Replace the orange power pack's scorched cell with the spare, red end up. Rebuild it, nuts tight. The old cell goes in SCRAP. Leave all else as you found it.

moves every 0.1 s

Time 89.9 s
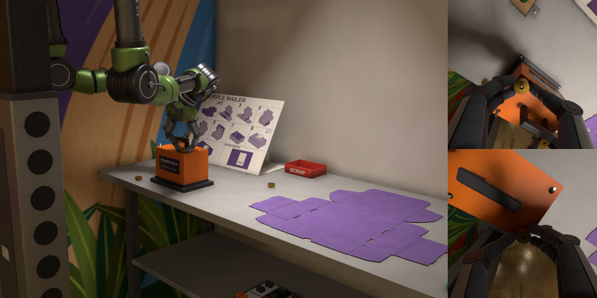C513 R466584629501600500597499474022t500480644i512518646m488520646e441526549 L459585665499600500596501471021t500520644i512482646m488482646e367526628

R499499500501563500500 L500499499499563499500
R499499500501564500500t500502501i500497501m500496500 L500499499499564499500t500499502i500502501m500503501
R499499500501564500500t500503501i500496501m500496500 L500498499499564499500i500503501
R500499500501561500500m500496500 L500498499499561499500t500498501
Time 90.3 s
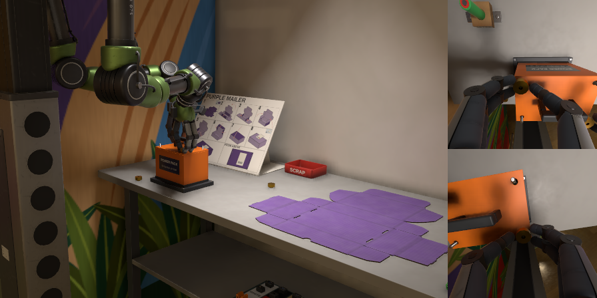C513 R466584629501600499565499424025t500479645i512521647m488521646e435526539 L459585665499600500563501422022t500520645i512481646m488481646e375525634

R500499500502545500500t500500501i500499500m500499500 L500498499499545500500t500499499i500501499m500501499
R499499500502523500500t500506498i500495498m500496499 L500499499499524500500t500493497i500505498m500505498
R499499500501492500500t500503500i500498500m500497500 L500499499499493500500t500488495i500510496m500510496
R498500499500466500500t500507498i500494499m500495499 L500500500500467500500t500483492i500515494m500515494
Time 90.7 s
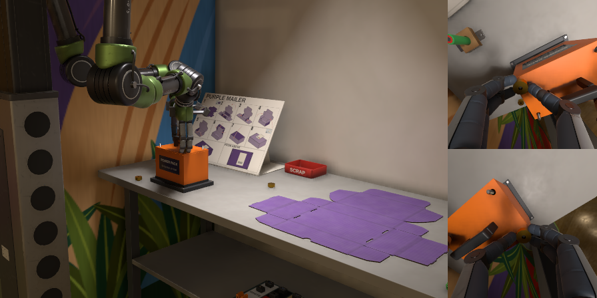C513 R467584629500600500528500404018t500482645i512517646m488518646e434525534 L459584665500600500524500403017t500516644i512483646m488483646e381524637

R498499499500449500500t500513495i500488496m500490497 L500499500500448500500m500516494
R498499499500440500500t500518492i500484494m500487495 L500499500500440500500t500489496i500510497m500512496
R498499499501437500500t500513494i500489495m500492497 L500498500500437500500m500512496
R499498499500436501500t500512496i500490497 L500498500500436500500t500487495i500511496m500513495
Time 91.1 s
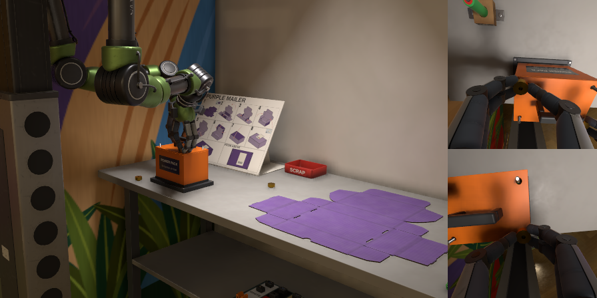C513 R466584629501600499576499435014t500484644i512515646m488515646e437526542 L459585665499600500574501432014t500516644i512485645m488484646e372525632

R499498499500436501500t500509497i500492497m500495498 L499499500500436499500t500484493i500512495m500515494
R499498499500439501500t500505498i500495498m500497499 L499499499501439499500t500487495i500510497m500512496
R499498499500455501500t500502499i500498499m500499500 L500499499501455498500t500496499i500503499m500504499
R499499499500476501500t500500499i500501500m500501500 L500499499501476498500t500501500i500499500m500499500
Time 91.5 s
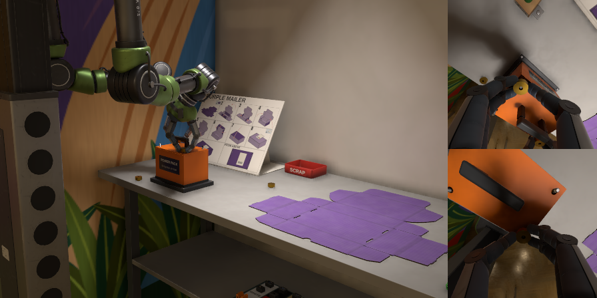C513 R466584628501600500600499494016t500483645i512516646m488515646e442526551 L459585665499600499600501490015t500516644i512485646m488484646e365526628

R499499500500507501500t500499500i500502500m500502500 L499499498500507499500t500502500i500498500m500497500
R499499500500533500500t500497500i500503500m500503500 L499499498500533500500t500503500i500497500m500497500
R500499500500551500500t500496500i500504500m500504500 L499499498500551500500t500503500i500497500m500496500
R500499500500560500500t500494500i500506500m500506500 L500499499500560499500t500503500i500497500m500497500
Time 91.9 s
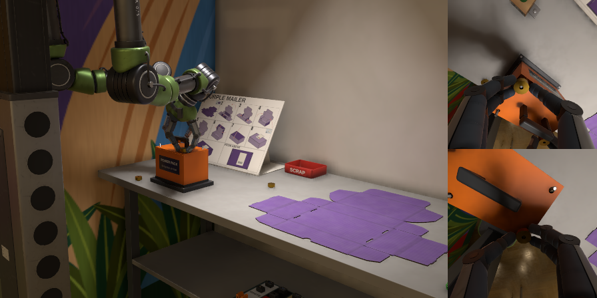C513 R466584629501600500598500482021t500481645i512518646m488518646e441526549 L459585665499600500598501478021t500519644i512482646m488481646e367526629

R500499500500563500500t500496501 L500499499500563499500t500502500
R499499500501564500500t500503501i500495500m500496500 L500499499499564499500t500499501i500503500m500504500
R499499500501564500500t500503500i500495500m500496500 L500499499499564499500
R499499500502561500500t500505500i500495500 L499499499499561499500t500498501m500504500
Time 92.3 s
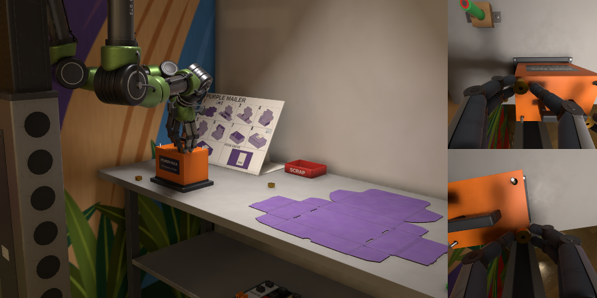C513 R467584629500600499559499419023t500479645i512519647m488519646e435526539 L459585665500600500556501417022t500520645i512482646m488482646e375525634

R499499500502545500500t500501500i500499500m500501500 L499498499499545499500t500497500i500502500
R499499500502523500500t500506498i500496499m500496499 L500498498499524500500t500497499i500503499m500503499
R499499500501493500500t500513495i500490497m500490497 L500499499499493500500t500490496i500508497m500508497
R499500499500467500500t500519491i500485494m500485494 L500499499500467501500t500484493i500514495m500514495
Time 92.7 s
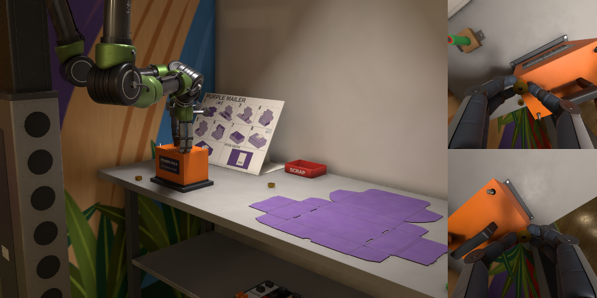C513 R466584629500600500528500404016t500483644i512516646m488517646e433525534 L459584665500600500524500403016t500516644i512483646m488483646e380524637

R498500499500449500500t500518492i500485494m500486495 L500499500500448500500t500484493i500514495m500515494
R498499499500440500500 L500499500500440500500t500486494m500514495
R498499499501436500500 L500499500500437500500t500489496i500510497m500511496
R499499499500435501500 L500499499500436500500t500487495i500511497m500512496
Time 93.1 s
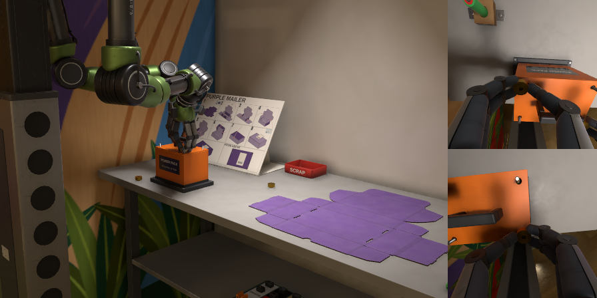C513 R466584629501600500576499435013t500485644i512515646m488515645e437526542 L459585665499600500574501432014t500516644i512485645m488485646e372525632

R499499499500436501500 L500499499500436499500t500485494i500512496m500514495
R499498499500439501500 L500499499501439499500t500484493i500513495
R499498499500455501500 L500499499500455498500t500485494i500512495m500513495
Lt500486495i500511496
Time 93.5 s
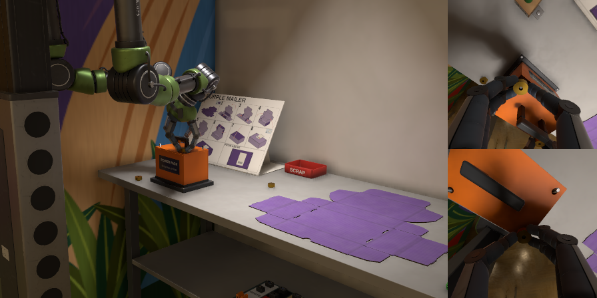C513 R466584628501600500600499494013t500485644i512515646m488515645e442526551 L459585665499600499600501491013t500515644i512485646m488485646e365526628

Lt500487495m500512495
Lt500488495i500510496m500511496
Rt500516494i500487495 L500499498501499500500t500489496m500510496
Lt500490496i500509497
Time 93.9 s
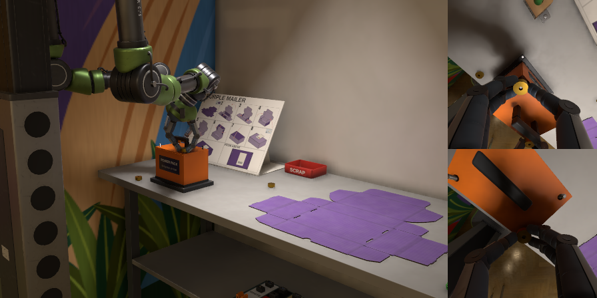C513 R466584628500600500600500503013t500485644i512515646m488516645e443526553 L459585666500600499600500500014t500515644i512485646m488485646e364526627

hold
Rt500514494m500488496 Lm500510496
Rt500513494i500488495m500489496 L499499499
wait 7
Rt500513495i500489496 Lt500491497i500509497m500509497
R500499500500499500500t500506498i500495498m500495498 L499499499500499500500t500496499i500504499m500505499
R500499500500502500500t500499500i500501500m500501500 L499499498500502500500t500501500i500499500m500499500
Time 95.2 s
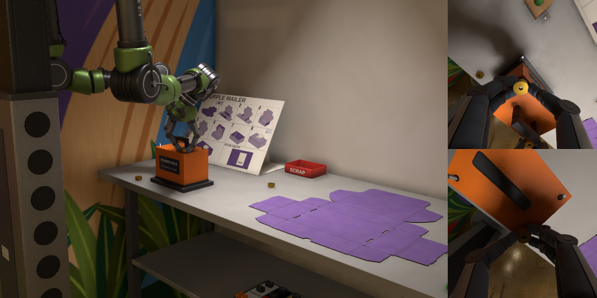C513 R466584628500600500600500504015t500484644i512516646m488516646e443526553 L459584666500600500600500501015t500516644i512484646m488484647e364526627

R500499500500518500500t500498500i500502500m500502500 L499499498500518500500t500501500i500498500m500498500
R500500500500537500500t500498500i500503500m500503500 L499500498500537500500t500502500i500497500m500497500
R499500500500552500500t500497500i500504500m500503500 L499500498500553500500t500503500i500496500m500496500
R499500499500560500500t500497500m500503500 L500499498500560499500t500505500i500495500m500495500
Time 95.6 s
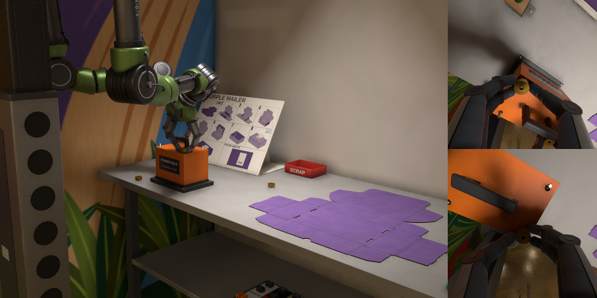C513 R466584629501600499594499466022t500480644i512519646m488520646e441526549 L459585665499600500593501464022t500520644i512480646m488481647e367526628

R499499499501563500500t500497500 L500499498499563499500t500506500m500495500
R499499499501563500500t500502501i500497501m500497501 L500498499499564499500t500499501i500504500m500504500
R499499500501563500500 L500499499499564499500t500498501i500504500m500505500
R500499500501560500500 L499499499499561499500t500497501i500504500
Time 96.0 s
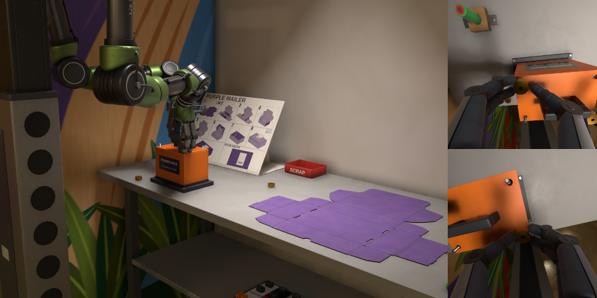C513 R466584629500600499552499414020t500481645i512518647m488518647e435526539 L459585665500600501549500413022t500521645i512481646m488482647e375525634

R500499500502545500500t500502499i500497499m500498499 L499499499499545500500t500496500i500503500
R499499500502524500500t500509496i500492497m500493497 L500498499499524500500t500496498i500503499m500503499
R499499500501493500500t500516493i500487495m500488495 L500499499500493500500t500489496i500508497m500509497
R498499499500467500500t500516493i500487495m500487495 L500499499500467500500t500484493i500514495m500514495
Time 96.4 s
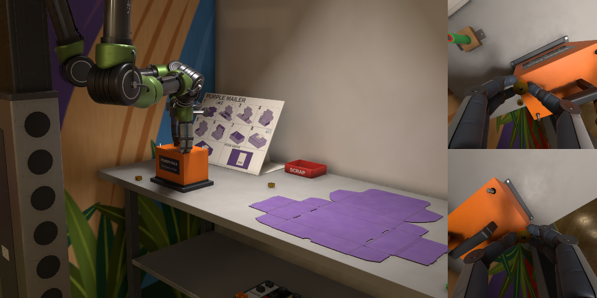C513 R467584629500600500532500405016t500483644i512516646m488516646e433525534 L459585665500600500529500404016t500516644i512483646m488483646e380524637

R498499499500449500500t500517493i500486494m500487495 L500499499500449500500t500484493i500515495m500515494
R498498499501440500500t500518492i500485494m500487495 L500499499500440500500t500483492i500516494m500517493
R499498499501437500500 L500499500500437500500m500516494
R499498499501436501500 L500498500500436500500t500484493
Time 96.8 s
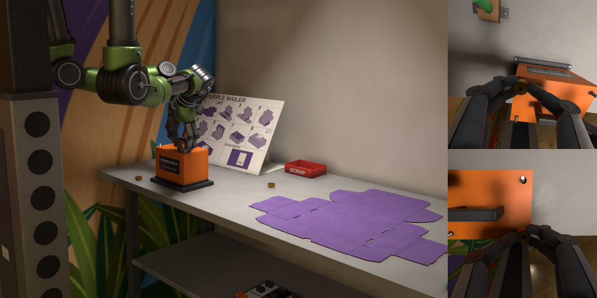C513 R466584629501600500581499442015t500483644i512516646m488514645e437526542 L459585665499600500579501439014t500516644i512484646m488485646e372525632

R499498499500436501500t500517493 L500498500500436499500
R499498499500439501500t500513495i500489496m500491497 L500498499500439499500t500488495i500511496m500511496
R499498499500454501500t500504499i500496499m500497499 L500498499500455498500t500496499i500504499m500504499
R499498499500476501500t500499500i500501500m500501500 L500498499501476498500t500501500i500499500m500499500
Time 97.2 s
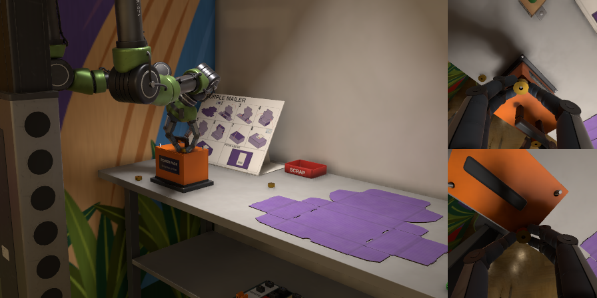C513 R466584628500600501600500498016t500483644i512517646m488515646e442526551 L459585665499600499600501494016t500517644i512483646m488484646e365526628

R499499500500507500500t500498500i500502500m500502500 L499499498501507499500t500502500i500498500m500498500
R499499500500533500500t500497500i500503500m500503500 L499499498501533500500t500503500i500497500m500497500
R500499500500551500500t500497500i500503500m500503500 L499499498500551500500t500503500i500497500m500497500
R500500500500560500500t500497500 L500499499500560499500
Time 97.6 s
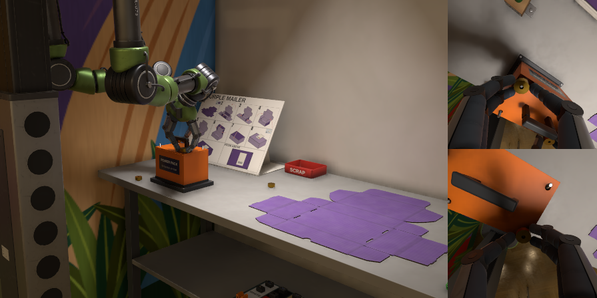C513 R466584628501600500594499467023t500479644i512520647m488519646e441526549 L459585665499600500593501464023t500520644i512480646m488481647e367526628

R500499500500563500500t500499500i500503500m500502500 L500499499499563499500i500498500m500496500
R499499500501564500500t500502501i500496500m500497501 L500499499499564499500t500499501i500504500m500503500
R499499500501564500500i500495500 L500499499499564499500t500498501m500504500
R499499500501561500500t500503501 L499499499499561499500
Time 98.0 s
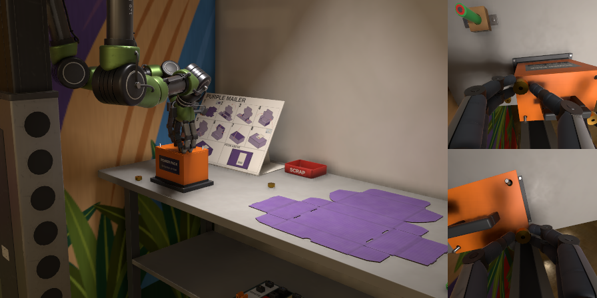C513 R467584629500600499551499414020t500480645i512518647m488518647e435526539 L459585665500600501549501413021t500520645i512481647m488482647e375525634

R499499500502545500500t500502499i500498499m500498499 L499499499499545500500t500501501i500501500m500501500
R499499500502524500500t500509497i500493498m500493498 L500498499499524500500t500496499i500503499m500503499
R499499500501493500500t500514494i500489496m500488496 L500499499499493500500t500489496i500509497m500509497
R499499499500466500500t500511496i500490497m500490497 L501499499500467500500t500482492i500515494m500514494
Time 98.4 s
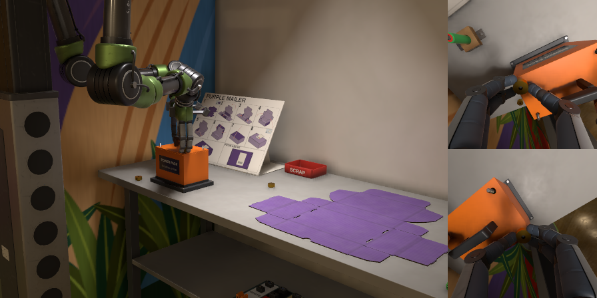C513 R467584629500600500531500405014t500484644i512515646m488514646e433525534 L459585665500600500529500404015t500516644i512483646m488484646e380524637

R498499499500448500500t500509497i500492497m500492497 L500499499500449500500t500487494i500513495
R498499499501440500500t500508498i500493498m500494498 L500499500500440500500t500494498i500507498m500507498
R498499499501437500500 L500498500500437500500t500494498
R499499499500436501500t500507498i500495498m500495498 L500498500500436500500t500490496i500509497m500508497
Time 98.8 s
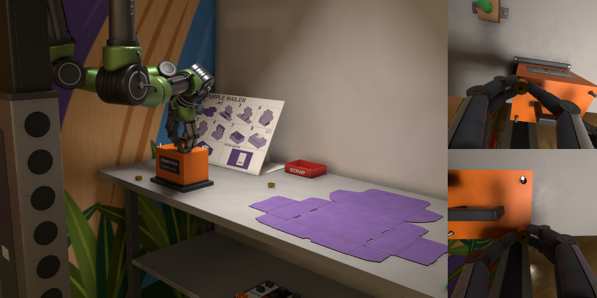C513 R466584629501600500581499442014t500483645i512515646m488514646e437526542 L459585665499600500579501439014t500516644i512484646m488485646e372525632

R499499499500436501500t500506498m500496499 L499499500500436499500t500488495i500510496m500510496
R499499499500439501500t500504499i500497499m500497499 L499499500500439499500t500490496i500508497m500508497
R498499499500455501500t500501500i500499500m500499500 L500498499501455498500t500497499i500502499m500502499
R499499499499476501500t500499500i500501500m500501500 L500498499501476498500t500501500i500499500m500499500
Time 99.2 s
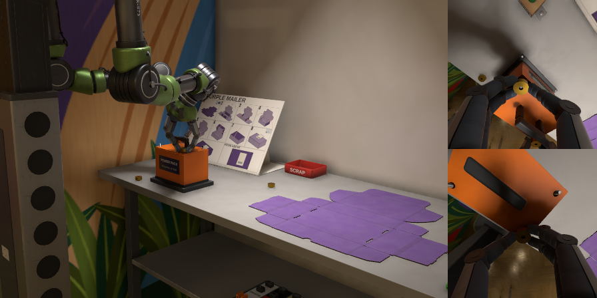C513 R466584628501600501600499494015t500483645i512516646m488515646e442526551 L459585665499600499600501490015t500516644i512484646m488485646e365526628

R499499500499507501500t500498500i500502500m500502500 L499499499501507499500t500502500i500498500m500498500
R499499500500533500500t500497500i500503500m500503500 L499499498500533500500t500504500i500497500m500497500
R499500500500551500500t500496500i500504500m500504500 L499499498500551500500t500504500i500496500m500496500
R499500500500560500500t500496500i500506500m500507500 L500499498500560499500t500503500m500496500
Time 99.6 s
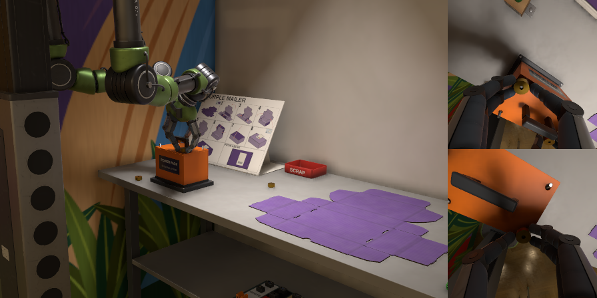C513 R466584629501600500594499467023t500479645i512520647m488519647e441526549 L459585665499600500593501464023t500521644i512480646m488481646e367526629

R500499500501563500500t500496500 L500499498500563499500i500497500m500495500
R500499500501564500500t500504500i500495500m500496500 L500499499499564499500t500499502i500503501m500503501
R500499500501564500500t500504500i500495500m500495500 L500499499499564499500t500498501
R500499500501561500500i500495500 L499498499499561499500t500497501i500504500
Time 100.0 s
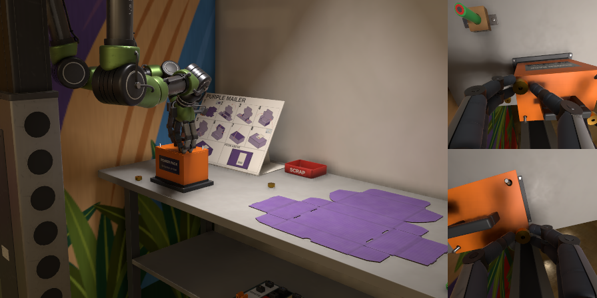C513 R467584629500600499551499414021t500480645i512518647m488518647e435526539 L459585665500600501549501413022t500520645i512481647m488482647e375525634

R499499500502545500500 L499498499499545500500i500502499m500502499
R499499500502523500500t500508497i500494498m500494498 L500498499499524500500t500493497i500506497m500506497
R499499500501492500500t500515494i500489496m500489496 L500499499499493500500t500486494i500512496m500511496
R498499499500466499500t500519491i500485494m500484494 L500499499500467500500t500484493i500515495m500514495
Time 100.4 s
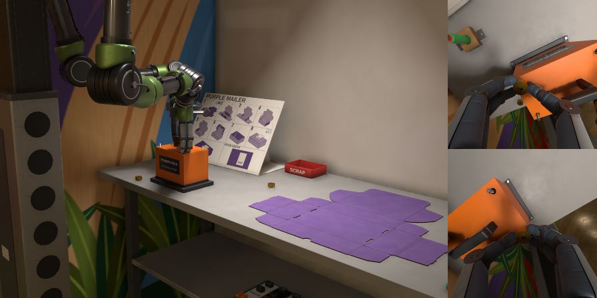C513 R467584629500600500532500405016t500483644i512515646m488516646e433525534 L459585665500600500528500404015t500515644i512483646m488484646e380524637

R498499499500449499500t500518492m500486494 L500499499500448500500t500484493i500515495m500515494
R498498499500440500500m500485494 L500499500500440500500t500484493i500515495m500515494
R498498499500437501500 L500499500500437500500
R499498499500436501500 L500499500500436500500i500514495m500514495
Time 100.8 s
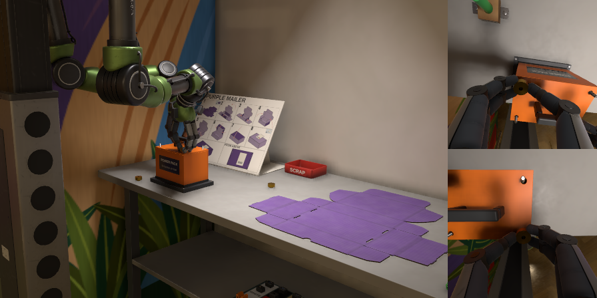C513 R466584629501600499581499442014t500484644i512515646m488515646e437526542 L459585665499600500579501439013t500515644i512484646m488485646e372525632

R499498499500436501500 L500499499500436499500t500485494i500513495m500513495
R499498499500439501500t500513495i500490496m500489496 L500499499500439499500t500489496i500509497m500510497
R499498499500455501500t500505499i500497499m500496499 L499499499500455498500t500496499i500503499m500503499
R499498499500476501500t500499500i500501500m500501500 L500499499501476498500t500501500i500499500m500499500
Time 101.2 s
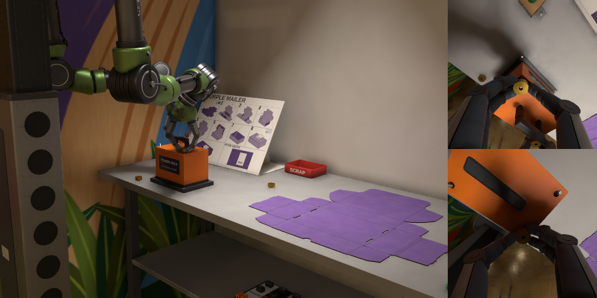C513 R466584628501600500600499498016t500483644i512515646m488516646e442526551 L459584665500600499600500494015t500516644i512483646m488485646e365526628

R499499499500507501500t500498500i500502500m500502500 L499499498501507499500t500502500i500498500m500498500
R499499500500533500500t500497500i500503500m500503500 L499499498501533500500t500503500i500497500m500497500
R500499500500552500500t500497500i500503500m500503500 L499500498500551500500t500504500i500497500m500496500
R500499500500560500500 L500499498500560499500i500497500
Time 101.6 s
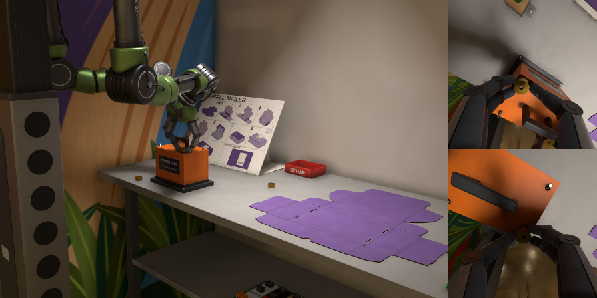C513 R466584629501600500594499467023t500479644i512519646m488520646e441526549 L459585665499600500593501464023t500520644i512480646m488481646e366526628

R500499500501563500500i500504500m500503500 L500499498499563499500i500497500m500496500
R499499500501563500500t500502501i500497500m500496500 L500498499499564499500t500498501i500504500m500504500
R499499500501564500500 L500499499499564499500t500498501i500504500
R499499500501561500500t500503501 L499499499499561499500t500497501i500504500
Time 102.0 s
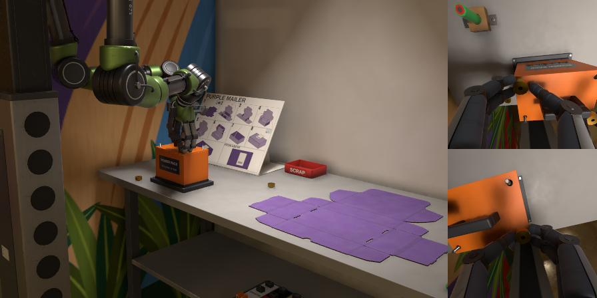C513 R467584629501600499559499419021t500480645i512518646m488518646e435526539 L459585665500600500556500417021t500520645i512481646m488482646e375525634

R499499500502545500500t500501500i500499500m500499500 L499499499499545500500t500499500i500501500m500501500
R499499500502527500500t500508497i500494498m500494498 L500498499499527500500t500494497i500505498m500504498
Rt500515494i500489496m500489496 Lt500487494i500511496m500510496
Rt500512496i500490497m500490497 Lt500482492i500516494m500514494
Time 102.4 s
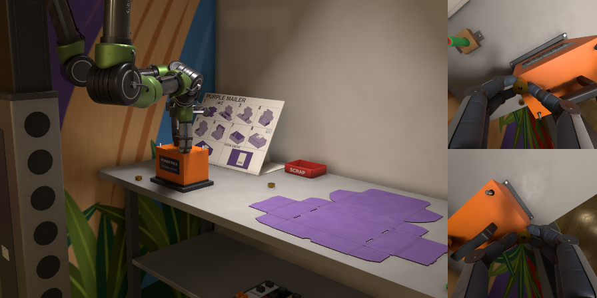C513 R467584629500600500523500403015t500484644i512516646m488515646e433525534 L458585665500600499519499402015t500516643i512482646m488485646e381524638

Rt500511496i500490497m500491497 Lt500485493
Rt500510496 Lt500484493i500516494m500515494
Rt500509497i500491497m500492497
Rt500508497i500492497
R499499499500497500500m500493497 L500498499500497500500m500514495
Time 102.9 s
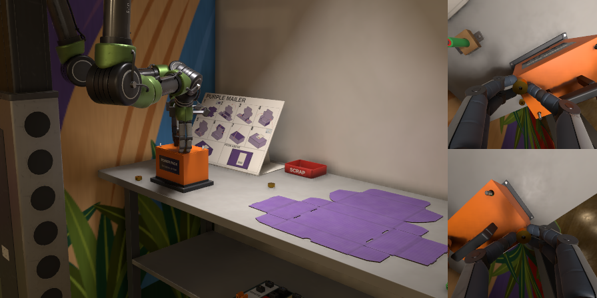C513 R466584629500600500522500402015t500483645i512516646m488515646e433525533 L459585665500600499519499402014t500515643i512483646m488485645e381524638

R499499499500481500500i500493498m500493498 L500498499500481500500
R499499499500462500500t500507497m500494498 L500498500501463500500
R498499499500447500500 L500499500500447500500
R498499499500440500500 L500498500500440500500t500490496i500511496m500510496
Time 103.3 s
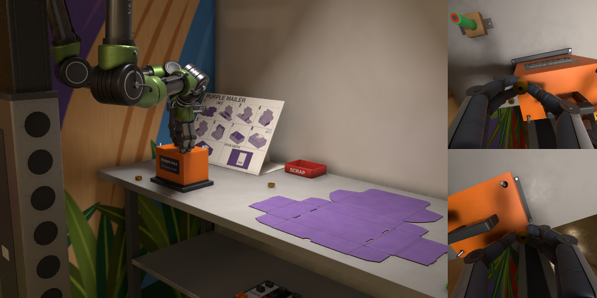C513 R466584629501600500557499418015t500483644i512515646m488515646e435525537 L459585665499600500554500416013t500515643i512484646m488485646e377525635

R498499499500437501500 L499498500500437500500
R499499499500436501500t500509497 L499499500500436499500t500488495i500512495m500511495
R499499499500436501500i500493497m500494498 L499499500500436499500t500485494i500514495m500513495
R499499499500439501500t500507498i500495498m500496499 L499499500501439499500t500488495i500511496m500510496
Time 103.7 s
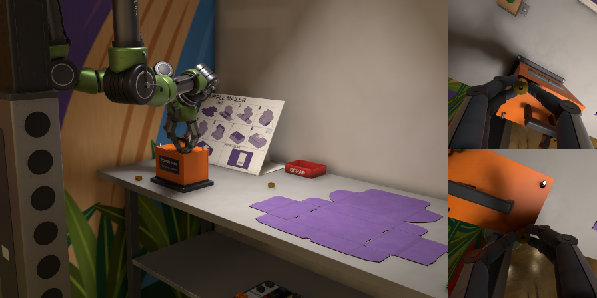C513 R466584629501600500596499473015t500483644i512515646m488514646e440526547 L459585665499600499595501470013t500516643i512484646m488486645e368526629

R499499499500454501500t500502499i500498499m500499499 L499498500501455499500t500496499i500503499m500503499
R499499499500476501500t500499500i500501500m500501500 L500498499501476499500t500501500i500499500m500499500
R499499499500507501500t500498500i500502500m500502500 L500499499500507499500t500502500i500497500m500497500
R499499500500533500500t500497500i500503500m500503500 L499499498500533499500t500503500i500497500m500497500
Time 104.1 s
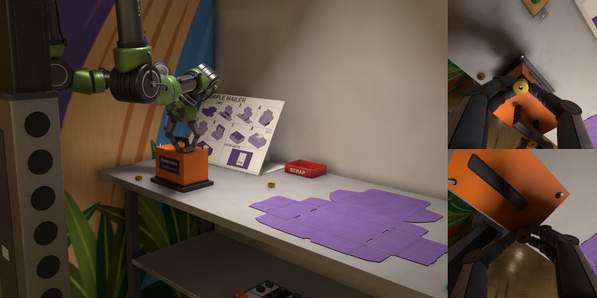C513 R466584628500600500600500495019t500481645i512517646m488516646e442526552 L459585665499600499600500491018t500518644i512481646m488484646e364526627

R499499500500551500500t500496500i500504500m500504500 L499499499500551500500t500503500i500497500m500497500
R499499500500560500500i500504500m500504500 L499499499500560499500t500503500m500497500
R500499500500563500500i500504500m500504500 L500499498500563499500i500498500m500497500
R500499500501564500500t500502501i500497501m500497501 L500499498499564499500t500499502i500503501m500503501
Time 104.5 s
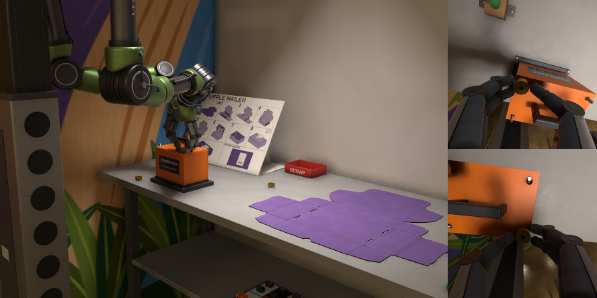C513 R466584629501600499583499444026t500478645i512521646m488520646e438526544 L459585665499600500581501441024t500521644i512479646m488480646e370526631

R500499500501564500500m500497501 L500499499499564499500t500499502m500503501
R500499500501561500500t500503501m500496501 L500498499499561499500t500498501i500505500
R499499500502545500500t500501500i500499500m500499500 L500498499499546500500i500502499
R499499500502524500500t500506498i500495498m500495498 L500498499499524500500t500493497i500506497m500506497
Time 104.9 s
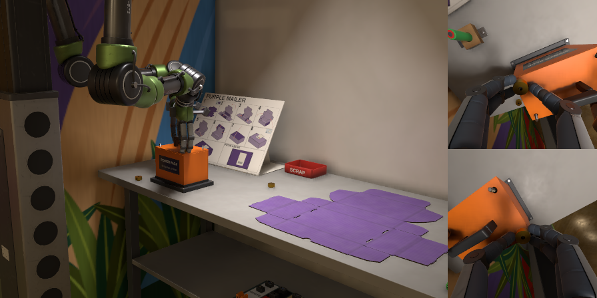C513 R467584629500600499528499404020t500480645i512517647m488518647e434525535 L459584665500600500525500403020t500519645i512482647m488482647e380524637

R499499500501493500500t500513495i500490496m500490496 L500499499499493500500t500487495i500511496m500511496
R498499499500466500500t500515494i500488495m500487495 L500499499500467500500t500484493i500514495m500514494
R498499499500448500500t500510496i500492497m500490497 L500499499500448500500t500485493i500514495m500515494
R498499499501440500500i500493498m500491497 L500499500500440500500t500486495m500514495
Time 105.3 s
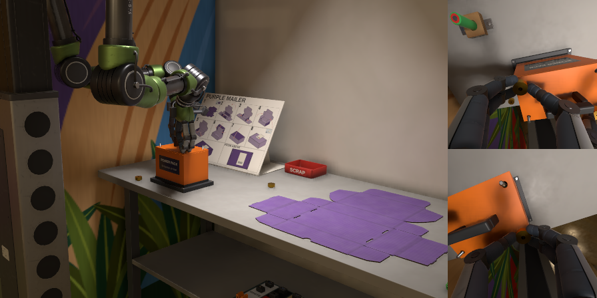C513 R466584629501600499557499418014t500483644i512514645m488515646e435525537 L459585665500600500554500416013t500515643i512484646m488484646e377525635

R498499499501437500500m500492498 L500499500500437500500t500490496i500510497m500511496
R499498499501436501500 L500499500500436500500t500488495i500512496m500513495
R499498499500436501500 L500499499500436499500t500486494
R499499499500439501500t500507498i500495498m500494498 L500499499500439499500t500489496i500510497m500510497
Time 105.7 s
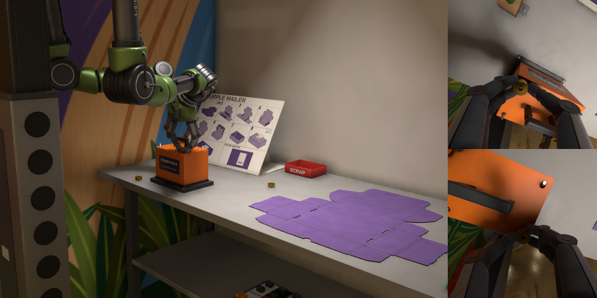C513 R466584629501600500596499473015t500483644i512515646m488515646e440526547 L459585665499600499595501470014t500515644i512485646m488485646e368526630

R499499499500455501500t500502499i500498499m500498499 L500499499500454498500t500496499i500503499m500503499
R499499499500476501500t500499500i500501500m500501500 L500499499501476499500t500501500i500499500m500499500
R499499499500507500500t500498500i500502500m500502500 L499499498501507499500t500502500i500498500m500498500
R499499500500533500500t500497500i500503500m500503500 L499499497501533500500t500503500i500497500m500497500
